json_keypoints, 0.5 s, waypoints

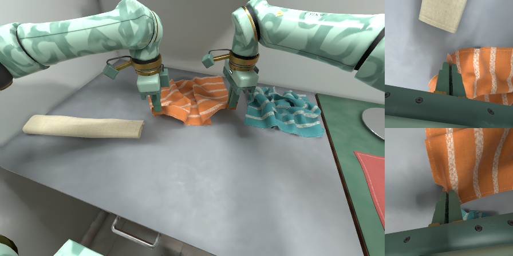R 627 21 846, 0 0 -100, 88 48 0, 3. L 538 232 847, 0 0 -100, 91 41 0, 2. Base. Head 18 50. Camera 242 24 1157, 61 20 -77, 31 -95 0
{"right": {"points": [627.0, 21.1, 966.5, 616.8, 15.1, 846.5, 636.6, 26.0, 846.4]}, "left": {"points": [537.3, 232.1, 966.6, 547.8, 236.3, 846.6, 527.4, 227.0, 846.6]}, "base": [0.0, 0.0, 0.000], "head": [0.316, 0.872]}

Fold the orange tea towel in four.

{"right": {"points": [562.1, 4.8, 1020.1, 556.6, 1.1, 899.6, 580.1, 8.5, 900.9]}, "left": {"points": [511.7, 243.0, 1019.4, 529.0, 247.1, 900.3, 509.6, 242.3, 899.0]}, "base": [-0.1, 0.0, 0.000]}
